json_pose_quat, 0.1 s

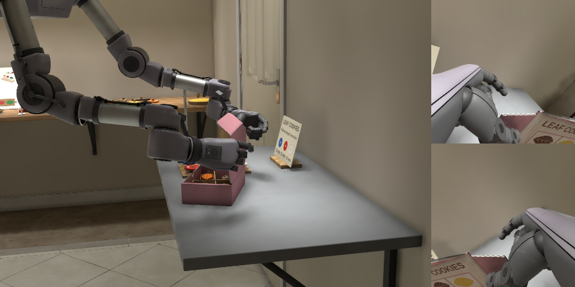R 579 -147 936, 32 87 -38, 94 -32 8, 40, tips 15 9 125, 24 84 126, 5 43 75, -11 40 66, -27 38 60. L 616 108 937, 8 -92 -38, -100 -6 -8, 40, tips 15 -9 125, 24 -84 126, 5 -44 74, -11 -40 66, -27 -38 60. Base. Camera 645 -1443 1247, -9 97 -21, 100 9 -3
{"right": {"position": [0.579, -0.147, 0.936], "rotation": [0.298, -0.662, -0.502, -0.471], "gripper": 0.040, "thumb": [0.015, 0.009, 0.125], "index": [0.024, 0.084, 0.126], "middle": [0.005, 0.043, 0.075], "ring": [-0.011, 0.040, 0.066], "little": [-0.027, 0.038, 0.060]}, "left": {"position": [0.616, 0.108, 0.937], "rotation": [0.359, 0.589, -0.586, 0.426], "gripper": 0.040, "thumb": [0.015, -0.009, 0.125], "index": [0.024, -0.084, 0.126], "middle": [0.005, -0.044, 0.074], "ring": [-0.011, -0.040, 0.066], "little": [-0.027, -0.038, 0.060]}, "base": [0.000, 0.000, 0.000]}

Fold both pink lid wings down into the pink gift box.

{"right": {"position": [0.586, -0.123, 0.936], "rotation": [0.307, -0.658, -0.509, -0.462], "middle": [0.005, 0.043, 0.074]}, "left": {"position": [0.617, 0.085, 0.936], "rotation": [0.365, 0.583, -0.594, 0.417], "thumb": [0.015, -0.008, 0.125]}}
